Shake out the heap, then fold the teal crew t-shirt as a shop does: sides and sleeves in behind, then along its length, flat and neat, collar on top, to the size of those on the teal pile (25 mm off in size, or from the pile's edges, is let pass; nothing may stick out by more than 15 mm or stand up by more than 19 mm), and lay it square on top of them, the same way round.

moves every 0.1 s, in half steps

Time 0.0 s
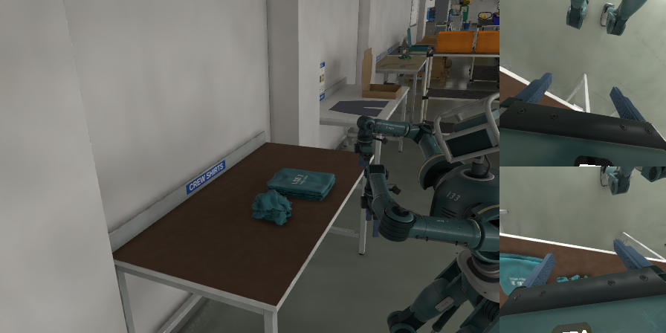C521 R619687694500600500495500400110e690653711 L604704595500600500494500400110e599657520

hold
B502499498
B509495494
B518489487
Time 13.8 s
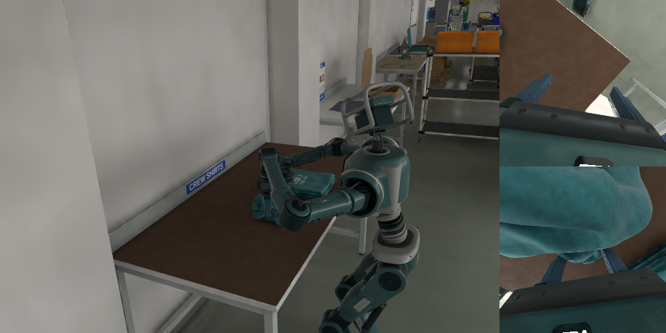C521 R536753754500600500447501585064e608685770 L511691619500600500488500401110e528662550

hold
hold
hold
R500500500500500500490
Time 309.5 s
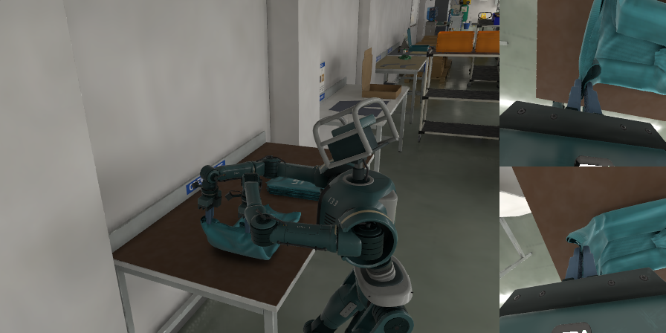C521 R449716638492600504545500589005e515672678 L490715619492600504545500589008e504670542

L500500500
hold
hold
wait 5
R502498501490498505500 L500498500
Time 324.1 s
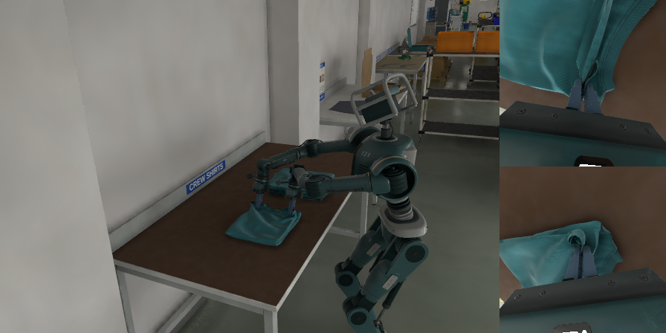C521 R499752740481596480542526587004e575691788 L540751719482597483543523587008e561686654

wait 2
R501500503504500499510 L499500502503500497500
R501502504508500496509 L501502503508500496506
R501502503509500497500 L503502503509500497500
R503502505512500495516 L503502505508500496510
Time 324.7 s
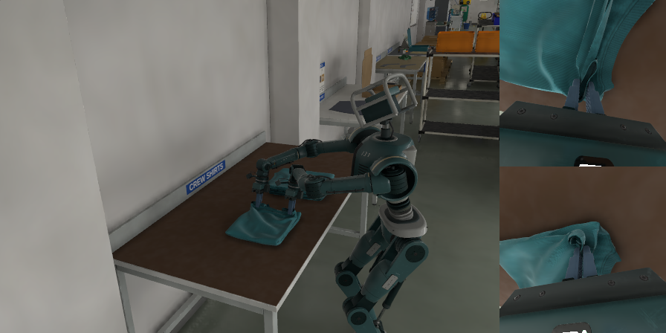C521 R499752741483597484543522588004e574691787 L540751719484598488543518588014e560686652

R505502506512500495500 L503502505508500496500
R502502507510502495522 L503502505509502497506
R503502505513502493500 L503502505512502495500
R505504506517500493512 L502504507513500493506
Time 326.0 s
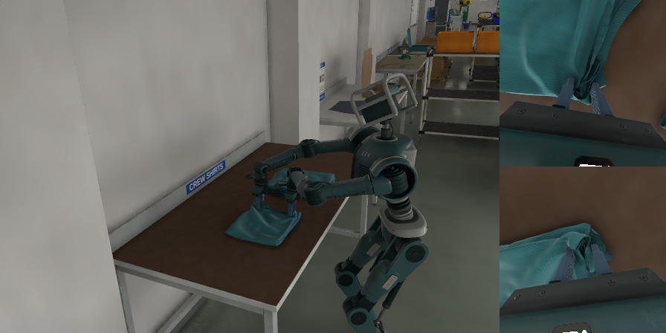C521 R501754744492600504545500589032e569688780 L541752722492600504545500589032e559690646

R500500506 L505500506
R500500515 L510500509
R499500516 L513500511
R499500516 L512500510
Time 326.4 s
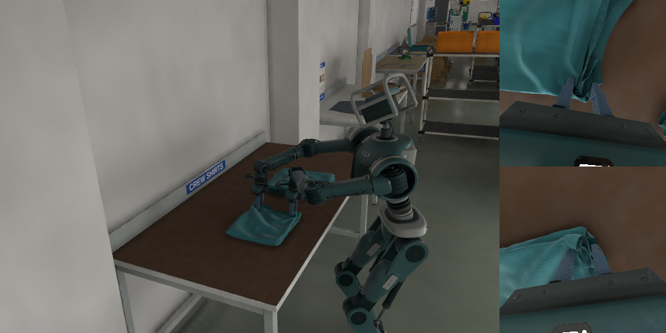C521 R501754746492600504545500589032e570688781 L543752723492600504545500589032e559690647

R500500515 L512500510
R499500516 L511500512
R501500517 L511500512
R503500516 L508500513
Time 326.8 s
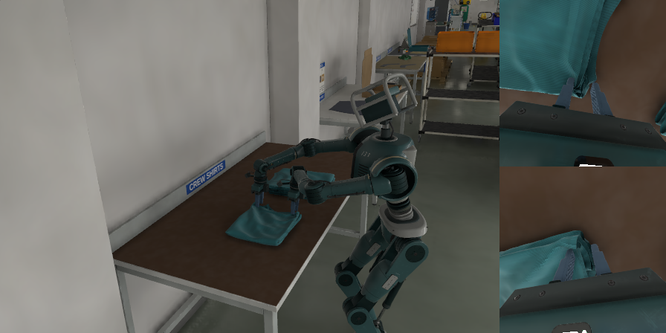C521 R501754750492600504545500589032e571688783 L545752726492600504545500589032e560690649

R506500514 L508502513
R506500514 L510502514
R505502516 L510500514
R505502516 L510500514
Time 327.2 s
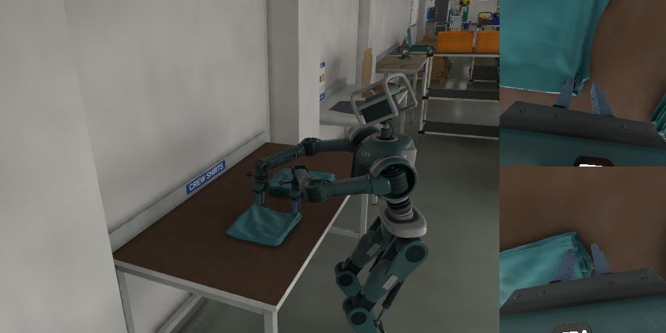C521 R502754753492600504545500589032e572688785 L547752729492600504545500589032e561690652

R505500516 L508500513
R506498514500500500503 L508500513500500500503
R503490509 L507492511
R503480505500500500505 L503482505500500500505
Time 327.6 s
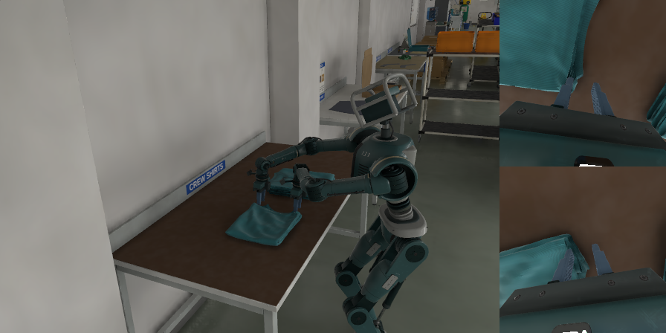C521 R503752756492600504545500589037e574688788 L549751731492600504545500589038e562690654

R501474503 L501476503
R501476503500500500503 L501476503500500500503
R501476504 L501478503
R501476504 L501480503
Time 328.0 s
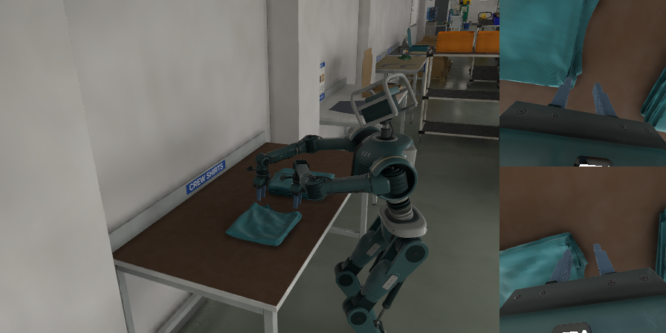C521 R503747756492600504545500589040e574685789 L549746732492600504545500589041e561688655

R502484501 L501486503
hold
hold
hold
R497504491497500501504 L495504490497500501504
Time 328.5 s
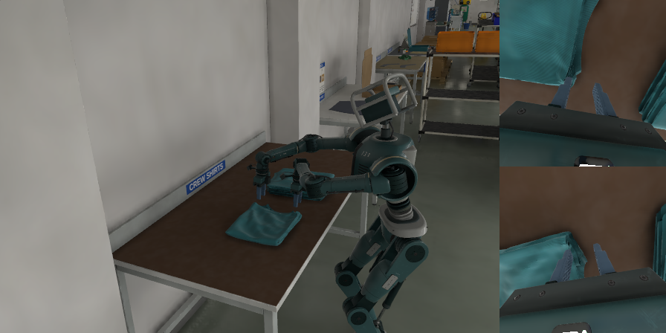C521 R504746756492600504545500589040e574685789 L549745732492600504545500589041e561687655

R491506482495500503509 L490508480492500504508
R488508477492498504500 L487508475491500503500
R490508478490498505505 L487508475492500504504
R492508479490500505500 L489508476492498504500
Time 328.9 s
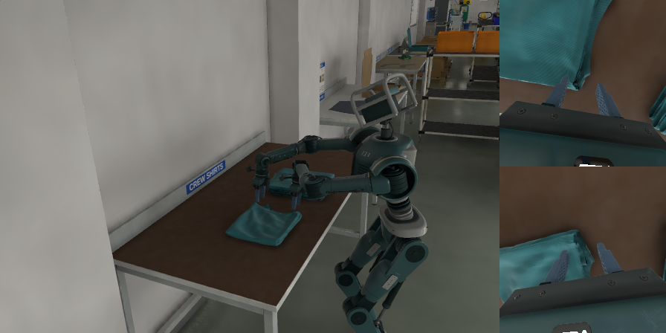C521 R502747752490599498544506589054e574686788 L547747727489599499545506589053e560686653

R492506479492500504500 L490508478492498504500
R494504486495500503500 L493506487495500503500
hold
hold
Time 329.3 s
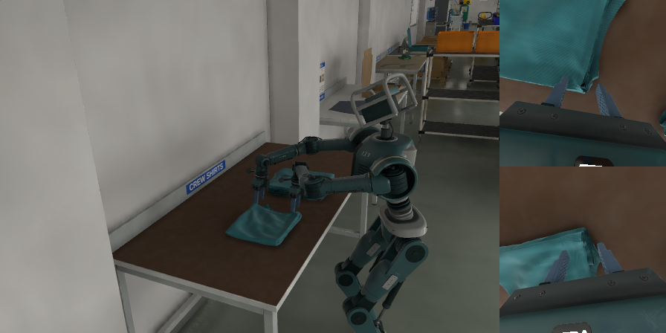C521 R500748749487599494544511589054e573687787 L545748724487599495544510589053e560686652

hold
R500508500 L500506500
R500514500 L500512500
R500516500 L501516498
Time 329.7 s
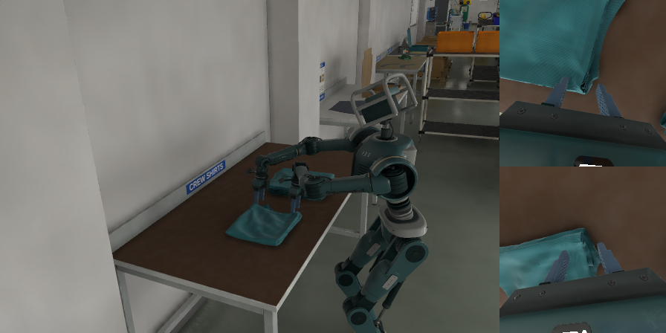C521 R500749749488599494544511589054e573688787 L545749724487599495544510589053e560687652

R498514499 L501516498
R498516499 L500516500
R501516498 L500514500
R501516498 L502514501
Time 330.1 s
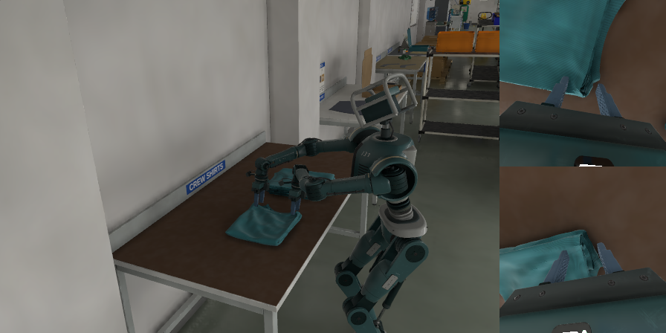C521 R500753749487599494544511589054e573689787 L545752724487599495544510589053e561688652

R500516500 L503516499
R500516500 L503516499
R500514500 L500514500
R498508499 L500508500
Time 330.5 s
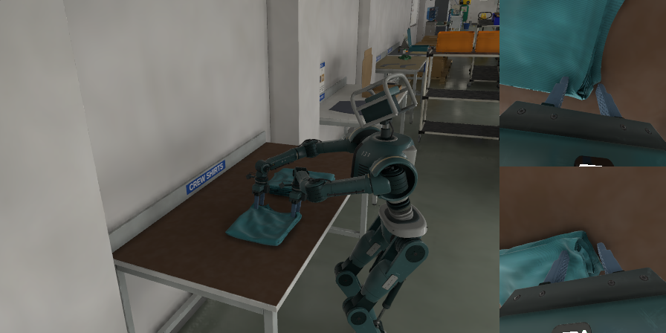C521 R500756749488599494544511589054e573691786 L546755724488599495544510589053e561690653

hold
R500500500 L500500500500500500497
L500500500500500500509
hold
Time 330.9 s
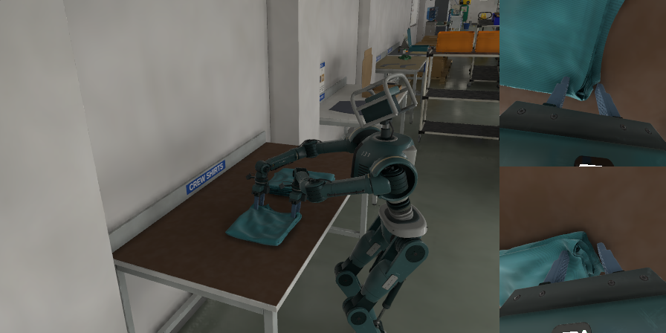C521 R500757749487599494544511589054e573691786 L546756724488599495544510589050e561690653

hold
hold
hold
R500506500 L500504500
R500512500 L500510500
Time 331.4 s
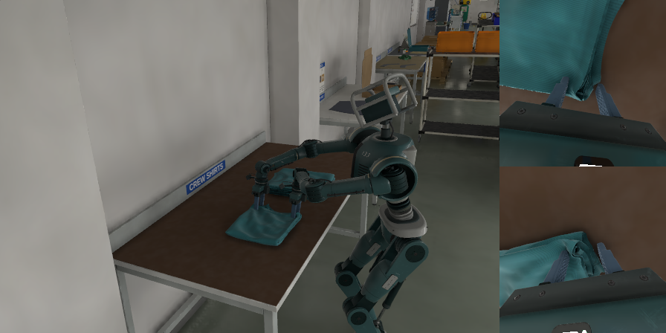C521 R500757749487599494544511589054e573691786 L546756724488599495544510589052e561690653

hold
hold
hold
R500502500 L500504500
L500506500
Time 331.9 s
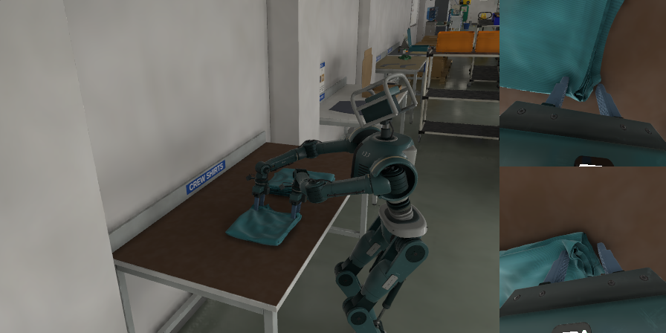C521 R500758749487599494544511589054e573691786 L546757724487599495544510589052e561691653

hold
hold
R500504500 L498504499
R500506500
R500506500 L500506500
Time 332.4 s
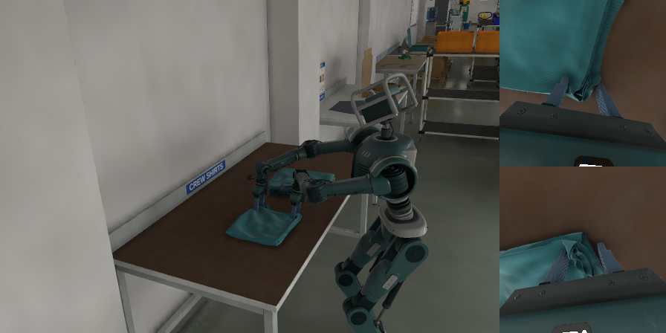C521 R500758749487599494544511589054e573691786 L546758724487599495544510589052e562691653

R500508500
hold
L500504500500500500500
hold
hold
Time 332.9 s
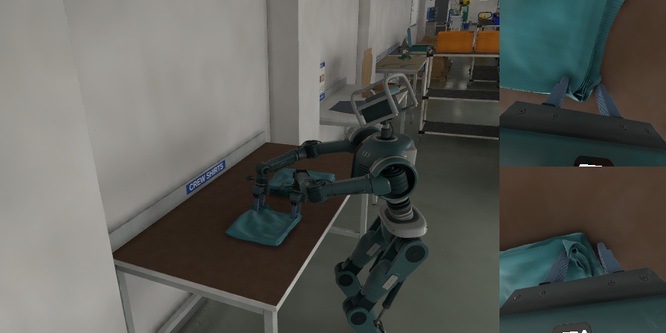C521 R500759749487599494544511589054e573692786 L546758724487599494544511589052e562691653

hold
R498504499500500500494 L499504497500500500494
R497504497500500500488 L497504495500500500490
R497504495 L497506495
R497504495503500499492 L497506497501500498493
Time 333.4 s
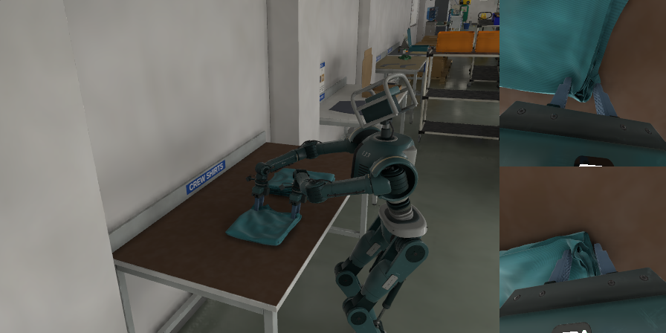C521 R500759748487599494544512589043e573692785 L546758723487599494544511589042e561691653

R497504495 L495506494
R497506497501500498493 L497506495503500499493
R497506495 L497506495
R497506495501500498493 L497506495500500500494
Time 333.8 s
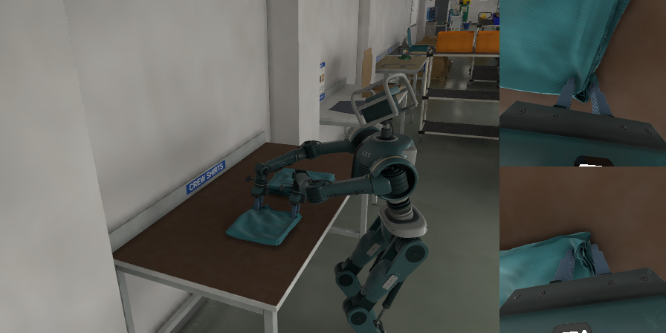C521 R499759747487599494544511589031e572692784 L545757722487599495544511589031e561691651

R497506495 L495506494500500500500
R497506495502500501493 L496508492501500498493
R495506494 L496508492
R496508492501500498491 L496508492500500500490
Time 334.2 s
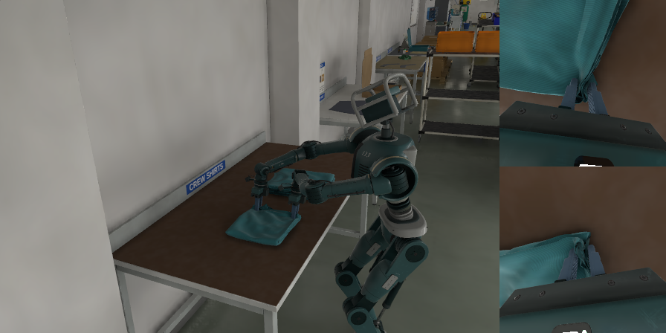C521 R499759746487599495544511589021e572692783 L544757721487599495544511589021e561691650

L496508492500500500500
R497508497500500500493 L497508495500500500494
L497510495
R496510499500500500495 L495510494500500500494
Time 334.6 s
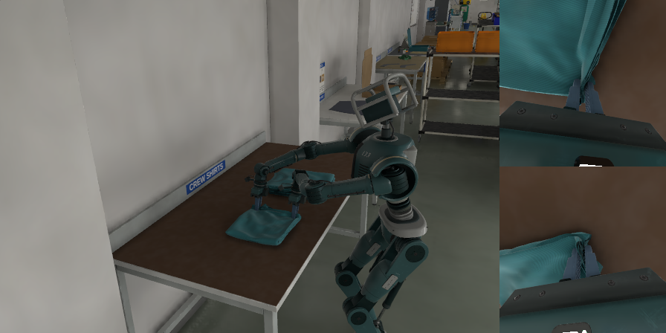C521 R499758745487599494544511589010e571692782 L544757720487599495544511589011e560691650

R497510497501500498495 L495510494501500498494
hold
R496510499500500500500
hold
R498510499
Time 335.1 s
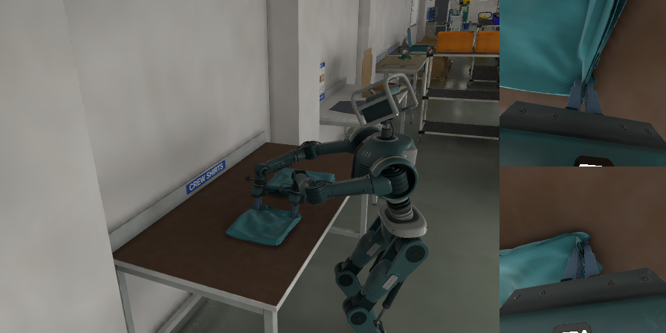C521 R498758745487599495544510589008e571692782 L544757720488599495545510589008e560691649

hold
hold
R496504499 L495504496
R497498497 L495498496
R497494497 L495496496
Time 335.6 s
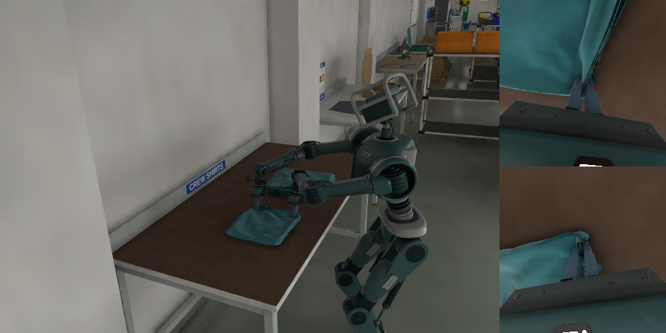C521 R498758744487599495544510589008e571691782 L544756720488599495545510589008e560690648

R499490497 L497492497
R499488497 L499488497
R497486497 L499488497
R499486497 L498488499
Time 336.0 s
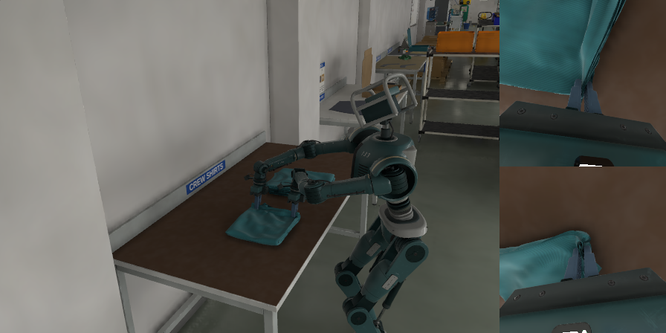C521 R498755744487599495544510589007e571690782 L544754719487599495544510589008e559689648

R499486497 L501486498
R497482497 L499482496499500502500
R496478492499500502500 L496478492
R497476491 L494478492497500501500
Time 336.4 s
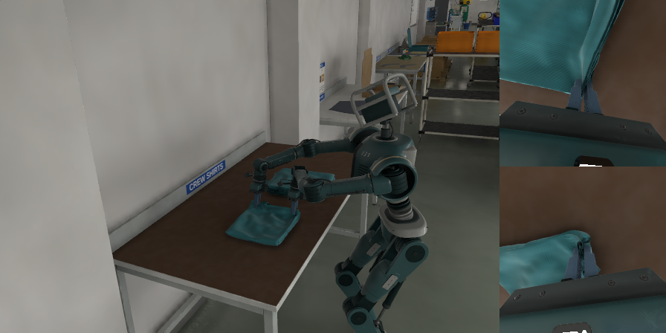C521 R498751742487599494544511589007e570689782 L543750718487599495544511589008e559687647

R496478492499500502500 L496478492497500501500
R495478490 L498476493499500502500
R495478490499500504500 L497476491499500504500
R495476490 L495476490
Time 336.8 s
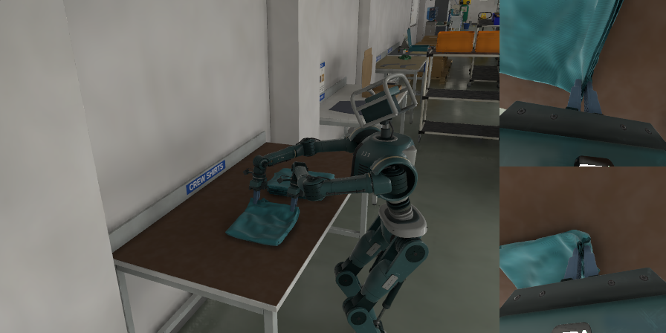C521 R497747741485599494544512589007e570687782 L542745716485599494544512589008e558684645

R496478492 L496480492
R497486495 L497488495
hold
R500500500497500501500
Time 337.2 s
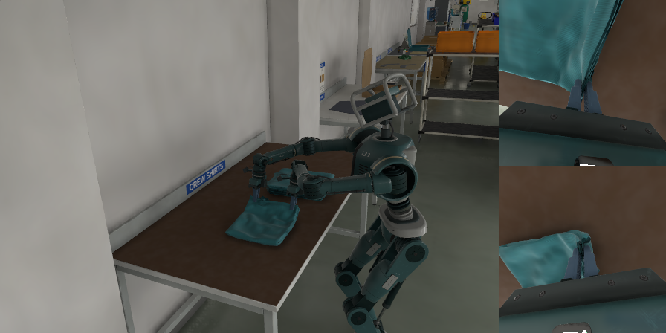C521 R496743740484599494544513589007e569686781 L542743715485599494544513589008e557683644

hold
R500500500500500500500
hold
R498498499 L500496500499500502500
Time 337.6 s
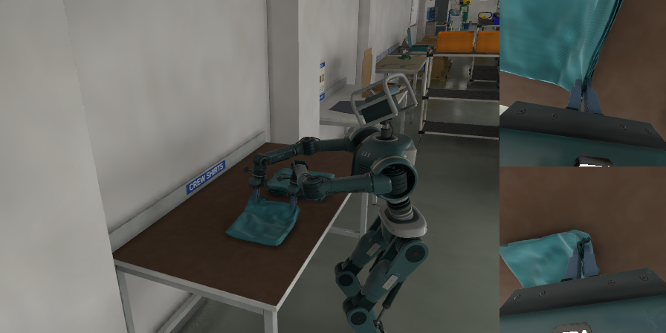C521 R496743740484599493544513589007e569686782 L542743715484599493544513589008e557683644

R497486495499500502500 L497484495
R495472488 L495472488499500502500
R492464485499500504500 L492466485499500504500
R493464483 L492464485
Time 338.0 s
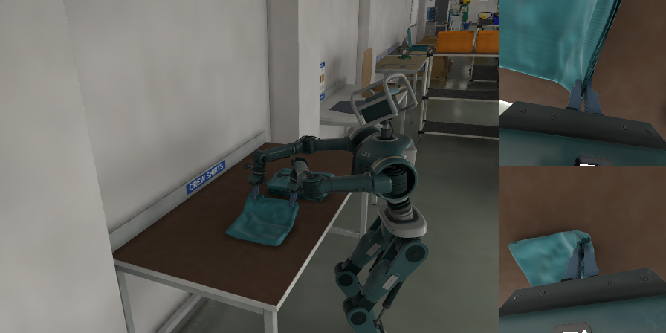C521 R495738738483598493544514589007e568684781 L541738713482598493544514589008e556680642

R494466486499500504500 L492464485497500501500
R494466486 L492466485497500501500
R492464485499500504500 L494466486499500504500
R492464485 L494466486499500504500
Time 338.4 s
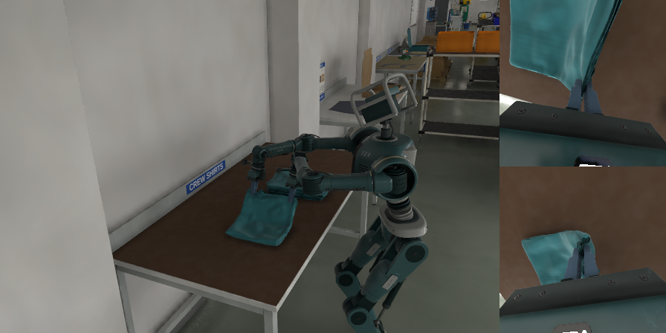C521 R493730734480598492543516589007e567681780 L539729710480598492544516589008e556676639

R494464486499500502500 L492464485
R494464486499500504500 L492464485497500503500
R494466486 L492464485
R492464487497500503500 L494464486499498504500
